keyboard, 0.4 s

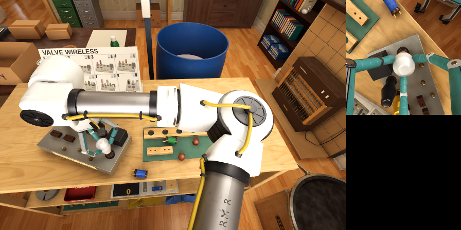R -223 524 260, 1 100 0, -94 0 -34, 37, tips 0 -24 198, 22 13 199, -21 13 199. Base. Camera 674, 4 80 60, 100 -4 0

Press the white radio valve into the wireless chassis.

> x15
